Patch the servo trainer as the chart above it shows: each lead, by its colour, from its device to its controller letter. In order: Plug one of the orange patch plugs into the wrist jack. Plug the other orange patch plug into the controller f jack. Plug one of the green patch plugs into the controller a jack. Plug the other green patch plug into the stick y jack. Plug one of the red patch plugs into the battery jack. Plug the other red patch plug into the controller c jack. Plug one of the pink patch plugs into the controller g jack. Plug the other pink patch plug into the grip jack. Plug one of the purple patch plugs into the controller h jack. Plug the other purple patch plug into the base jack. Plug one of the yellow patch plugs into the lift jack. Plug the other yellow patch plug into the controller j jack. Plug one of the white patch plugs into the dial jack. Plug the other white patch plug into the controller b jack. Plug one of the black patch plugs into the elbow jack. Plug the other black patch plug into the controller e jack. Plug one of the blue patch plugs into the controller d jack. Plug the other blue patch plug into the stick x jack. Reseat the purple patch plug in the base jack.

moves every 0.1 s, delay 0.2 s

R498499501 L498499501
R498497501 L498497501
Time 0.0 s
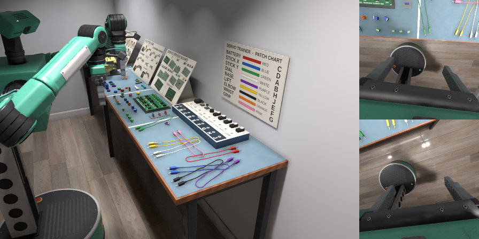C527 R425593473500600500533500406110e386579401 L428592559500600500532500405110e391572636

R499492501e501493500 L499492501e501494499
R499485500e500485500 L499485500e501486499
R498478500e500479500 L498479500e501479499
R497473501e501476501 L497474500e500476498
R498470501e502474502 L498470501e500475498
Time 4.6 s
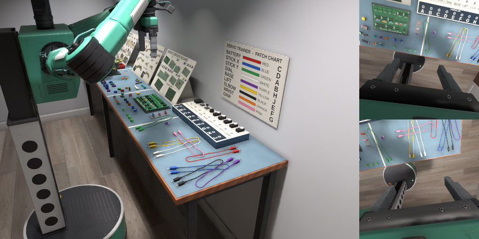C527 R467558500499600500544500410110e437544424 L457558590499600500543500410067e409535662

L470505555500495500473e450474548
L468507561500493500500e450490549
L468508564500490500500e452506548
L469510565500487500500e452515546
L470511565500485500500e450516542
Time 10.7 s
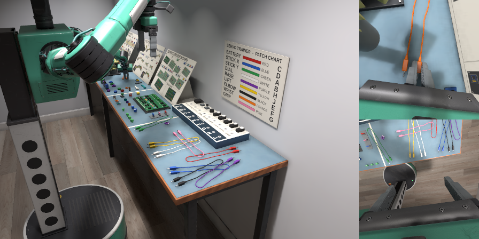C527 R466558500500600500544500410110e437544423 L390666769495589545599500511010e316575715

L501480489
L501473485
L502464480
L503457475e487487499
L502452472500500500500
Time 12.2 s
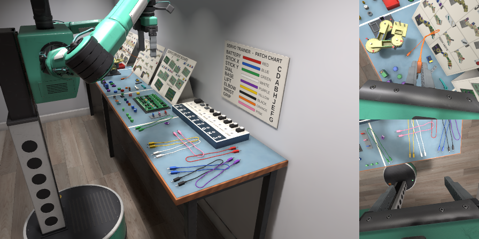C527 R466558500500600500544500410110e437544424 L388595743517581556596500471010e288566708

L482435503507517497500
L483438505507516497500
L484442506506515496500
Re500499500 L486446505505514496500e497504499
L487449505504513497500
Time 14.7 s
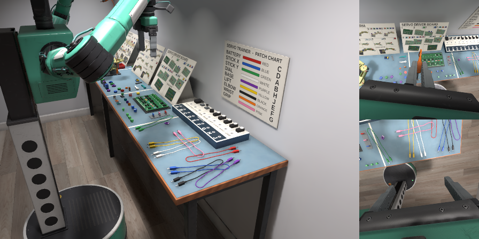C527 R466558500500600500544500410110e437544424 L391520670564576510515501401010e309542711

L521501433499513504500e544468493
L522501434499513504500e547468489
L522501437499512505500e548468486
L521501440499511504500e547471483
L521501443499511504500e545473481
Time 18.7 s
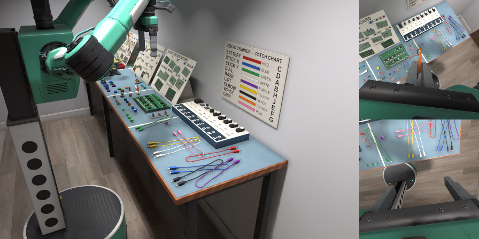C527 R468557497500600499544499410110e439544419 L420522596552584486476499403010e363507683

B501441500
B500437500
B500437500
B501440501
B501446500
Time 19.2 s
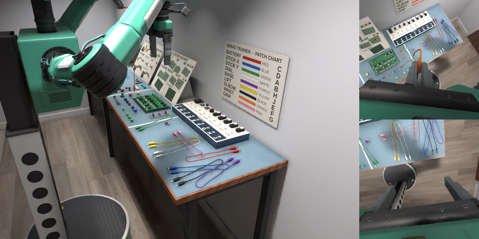C527 R482558468499600500545500410110e453544392 L435522567552585487476500403010e376507656

B501455500
B500467500
B500481500
hold
hold
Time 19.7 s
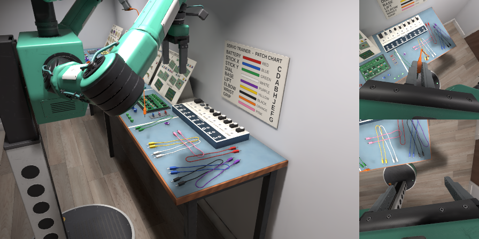C527 R492558450499600500545501410110e462544374 L444522549552585487476500403010e385507638

hold
hold
hold
hold
hold
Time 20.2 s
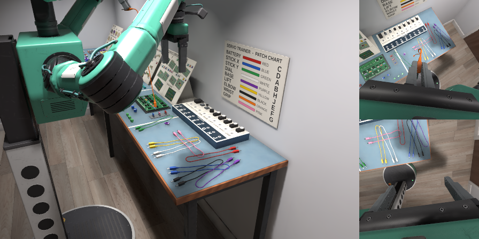C527 R491558450500600500545500410110e462544374 L444522550552585487476500403010e386507638

hold
hold
hold
hold
hold
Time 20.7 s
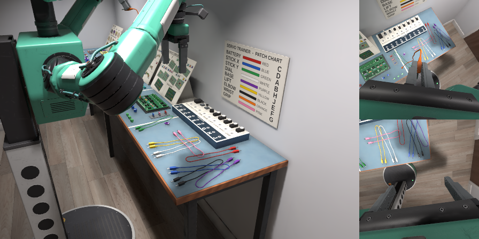C527 R491558451500600500545500411110e462544374 L444522550552585487476500403010e386507638

hold
hold
hold
hold
hold
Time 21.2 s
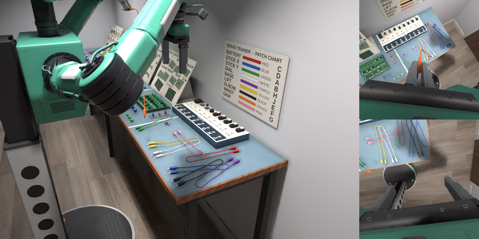C527 R491558450500600500545500410110e462544374 L444522549552585487476500403010e386507638

hold
hold
hold
hold
hold
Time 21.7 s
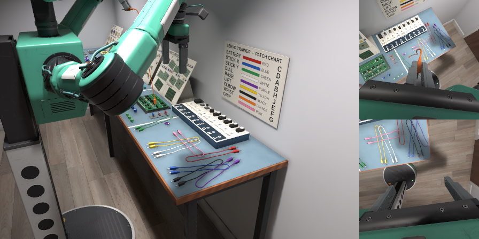C527 R491558450500600500545500410110e462544374 L444522549552585487476500403010e386507638

hold
hold
hold
hold
hold
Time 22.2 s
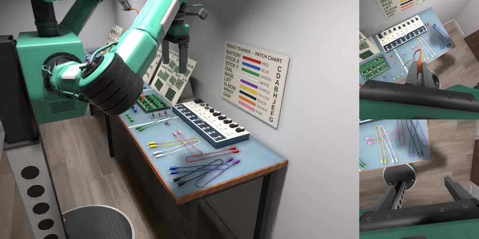C527 R491558450500600500545500410110e462544374 L444522549552585487476500403010e386507638

hold
hold
hold
hold
hold
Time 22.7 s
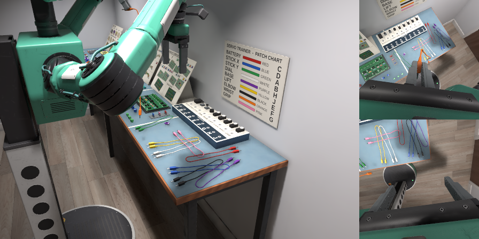C527 R491558450500600500545500410110e462544374 L444522549552585487476500403010e386507638

hold
hold
hold
hold
hold
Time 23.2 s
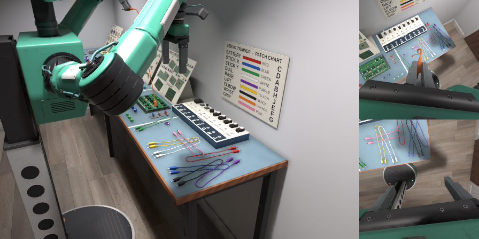C527 R491558450500600500545500410110e462544374 L444522549552585487476500403010e386507638

hold
hold
hold
hold
hold
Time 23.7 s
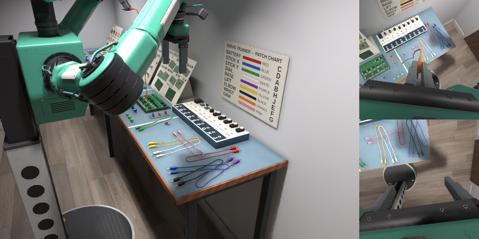C527 R491558450500600500545500410110e462544374 L444522549552585487476500403010e386507638

hold
hold
hold
hold
hold
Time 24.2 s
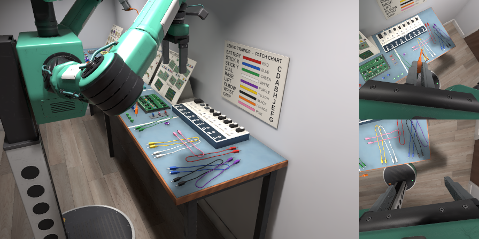C527 R491558450500600500545500410110e462544374 L444522549552585487476500403010e386507638

hold
hold
hold
hold
hold
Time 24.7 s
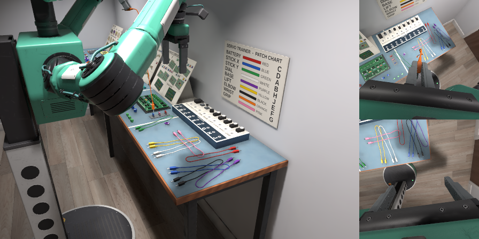C527 R491558450500600500545500410110e462544374 L444522549552585487476500403010e386507638

hold
hold
hold
hold
hold
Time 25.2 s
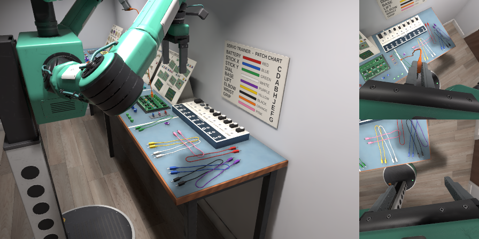C527 R491558450500600500545500410110e462544374 L444522549552585487476500403010e386507638

hold
hold
hold
hold
hold
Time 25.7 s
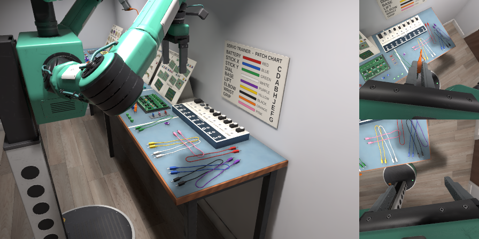C527 R491558450500600500545500410110e462544374 L444522549552585487476500403010e386507638

hold
hold
hold
hold
hold
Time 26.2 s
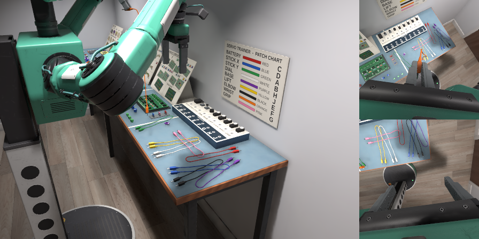C527 R491558450500600500545500410110e462544374 L444522549552585487476500403010e386507638

hold
hold
hold
hold
hold
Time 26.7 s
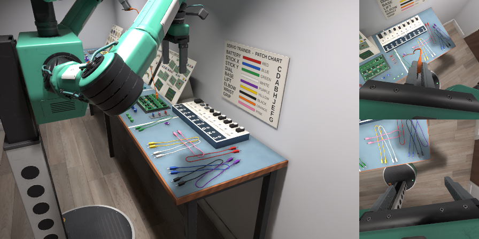C527 R491558450500600500545500410110e462544374 L444522549552585487476500403010e386507638

hold
hold
hold
hold
hold
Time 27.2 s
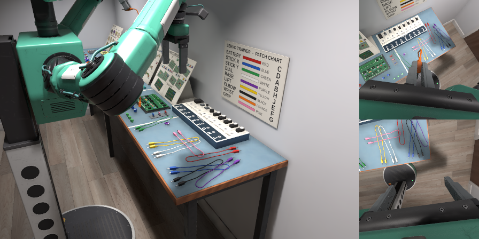C527 R491558450500600500545500410110e462544374 L444522549552585487476500403010e386507638

hold
hold
hold
hold
hold
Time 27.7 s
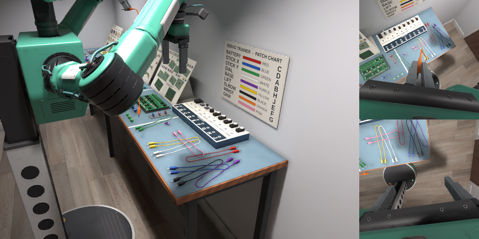C527 R491558450500600500545500410110e462544374 L444522549552585487476500403010e386507638

hold
hold
hold
hold
hold
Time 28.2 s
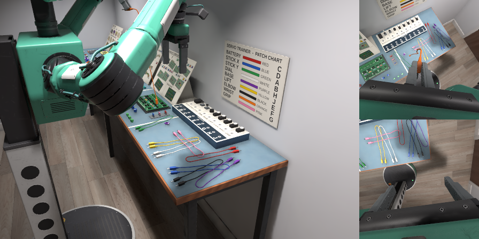C527 R491558450500600500545500410110e462544374 L444522549552585487476500403010e386507638

hold
hold
hold
hold
hold
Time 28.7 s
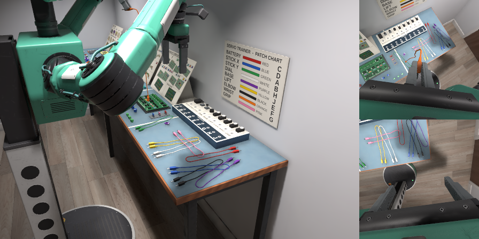C527 R491558450500600500545500410110e462544374 L444522549552585487476500403010e386507638

hold
hold
hold
hold
hold
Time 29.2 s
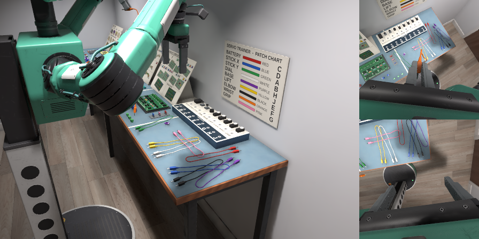C527 R491558450500600500545500410110e462544374 L444522549552585487476500403010e386507638

hold
hold
hold
hold
hold
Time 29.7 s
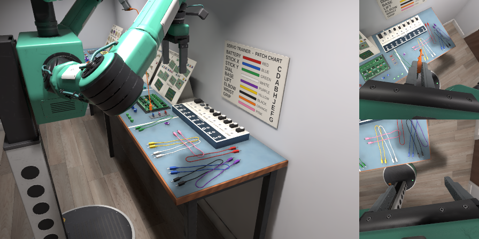C527 R491558450500600500545500410110e462544374 L444522549552585487476500403010e386507638

hold
hold
hold
hold
hold
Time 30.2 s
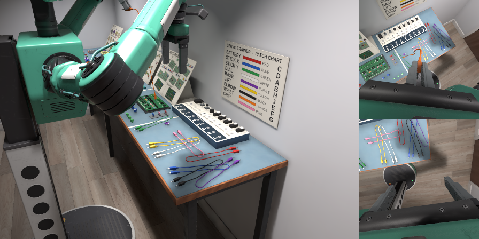C527 R491558450500600500545500410110e462544374 L444522549552585487476500403010e386507638

hold
hold
hold
hold
hold
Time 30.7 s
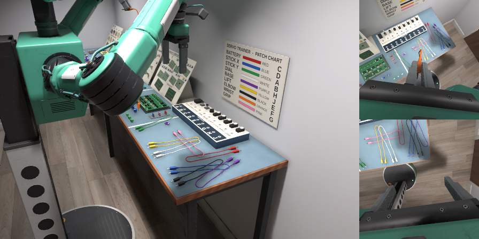C527 R491558450500600500545500410110e462544374 L444522549552585487476500403010e386507638

hold
hold
hold
hold
hold
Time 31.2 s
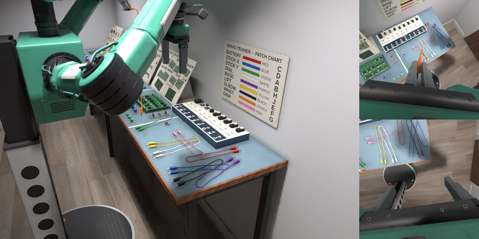C527 R491558450500600500545500410110e462544374 L444522549552585487476500403010e386507638

hold
hold
hold
hold
hold
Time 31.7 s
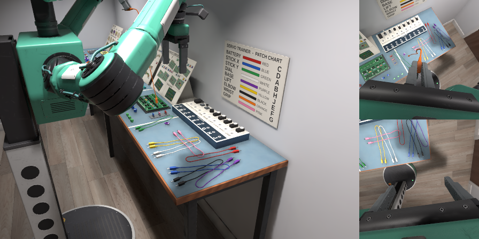C527 R491558450500600500545500410110e462544374 L444522549552585487476500403010e386507638

hold
hold
hold
hold
hold
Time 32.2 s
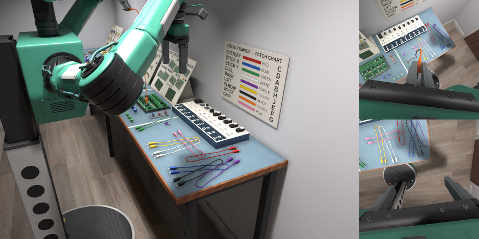C527 R491558450500600500545500410110e462544374 L444522549552585487476500403010e386507638

hold
hold
hold
hold
hold
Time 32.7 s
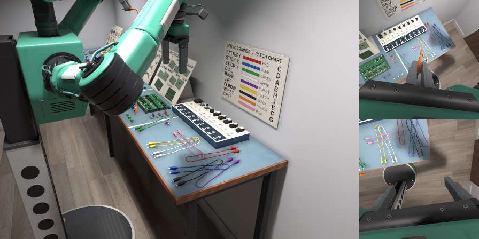C527 R491558450500600500545500410110e462544374 L444522549552585487476500403010e386507638

hold
hold
hold
hold
hold
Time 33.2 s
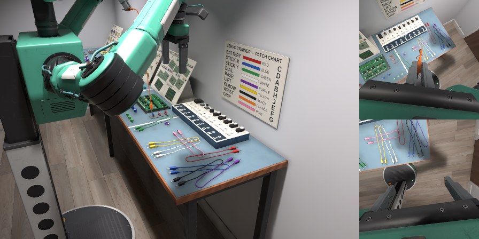C527 R491558450500600500545500410110e462544374 L444522549552585487476500403010e386507638

hold
hold
hold
hold
hold
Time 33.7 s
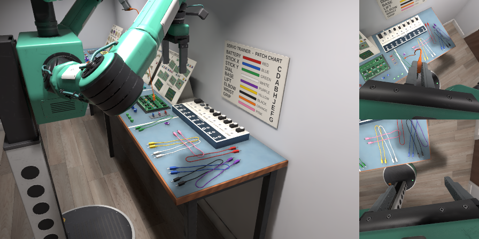C527 R491558450500600500545500410110e462544374 L444522549552585487476500403010e386507638

hold
hold
hold
hold
hold
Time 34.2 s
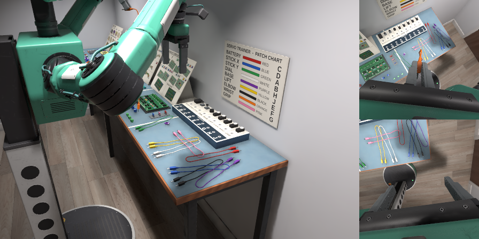C527 R491558450500600500545500410110e462544374 L444522549552585487476500403010e386507638

hold
hold
hold
hold
hold
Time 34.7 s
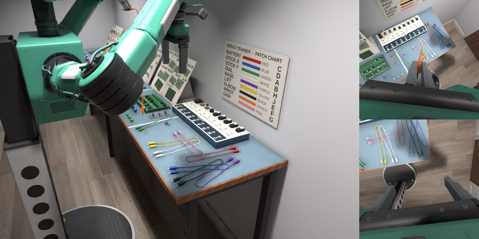C527 R491558450500600500545500410110e462544374 L444522549552585487476500403010e386507638

hold
hold
hold
hold
hold
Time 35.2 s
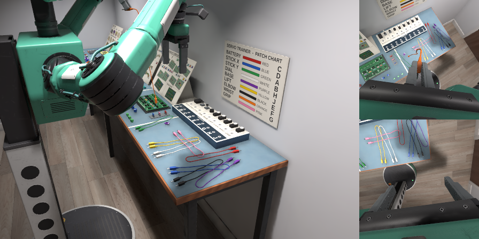C527 R491558450500600500545500410110e462544374 L444522549552585487476500403010e386507638

hold
hold
hold
hold
hold
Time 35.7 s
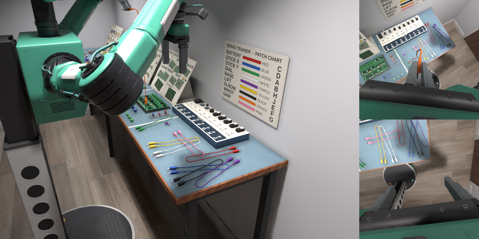C527 R491558450500600500545500410110e462544374 L444522549552585487476500403010e386507638

hold
hold
hold
hold
hold
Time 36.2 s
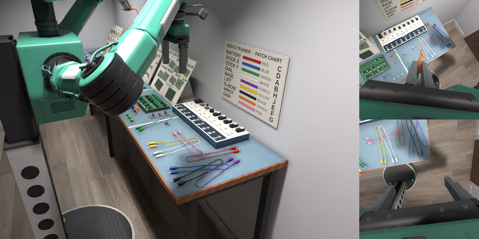C527 R491558450500600500545500410110e462544374 L444522549552585487476500403010e386507638

hold
hold
hold
hold
hold
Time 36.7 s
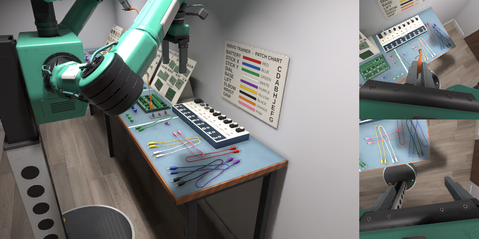C527 R491558450500600500545500410110e462544374 L444522549552585487476500403010e386507638

hold
hold
hold
hold
hold
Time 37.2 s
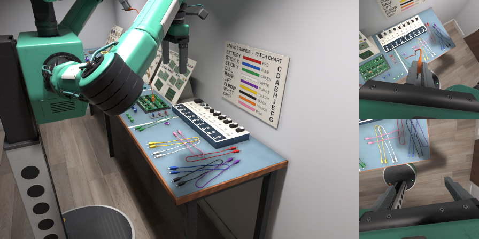C527 R491558450500600500545500410110e462544374 L444522549552585487476500403010e386507638

hold
hold
hold
hold
hold
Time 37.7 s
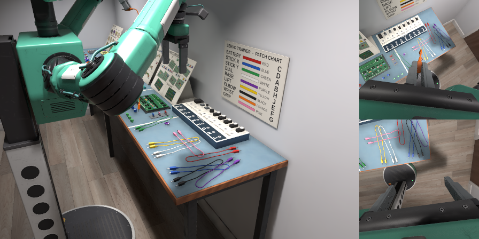C527 R491558450500600500545500410110e462544374 L444522549552585487476500403010e386507638

hold
hold
hold
hold
hold
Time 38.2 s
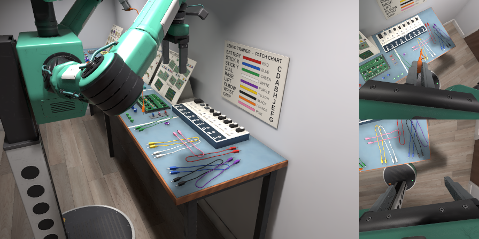C527 R491558450500600500545500410110e462544374 L444522549552585487476500403010e386507638

hold
hold
hold
hold
hold
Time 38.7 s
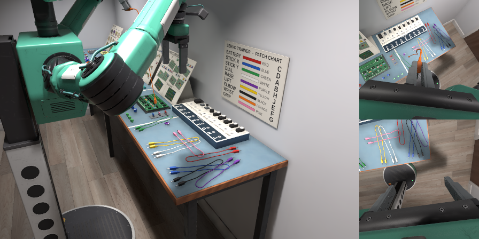C527 R491558450500600500545500410110e462544374 L444522549552585487476500403010e386507638

hold
hold
hold
hold
hold
